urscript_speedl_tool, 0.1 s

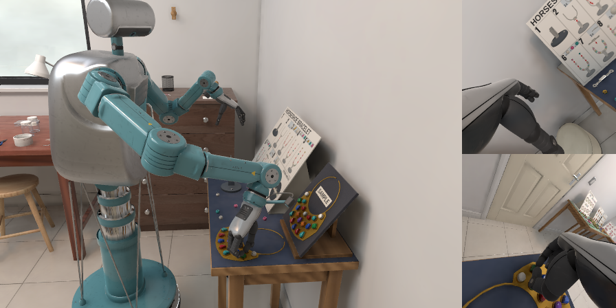R 39 570 735, 0 100 0, -68 0 -73, 0, tips 18 37 107, 19 54 109, 6 43 74. L 1 423 1496, 0 100 0, -100 0 -8, 96, tips 15 12 123, 21 -106 124, 4 -106 125. Base. Camera 581, 1 36 93, 100 -2 0

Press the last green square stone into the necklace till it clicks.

speedl(in_tool([-0.001, 0.002, 0.024, 0.00, 0.00, 0.00]), a=5) # right
rq_move(254) # right
set_thumb([0.001, 0.012, -0.009]) # right
set_index([0.000, 0.000, 0.000]) # right
set_middle([0.000, 0.000, 0.000]) # right
speedl(in_tool([0.000, 0.000, 0.000, 0.00, 0.00, 0.00]), a=5) # left
rq_move(0) # left
set_thumb([0.000, 0.000, 0.000]) # left
set_index([0.000, 0.000, 0.000]) # left
set_middle([0.000, 0.000, 0.000]) # left
set_base([0.000, 0.000, 0.00])
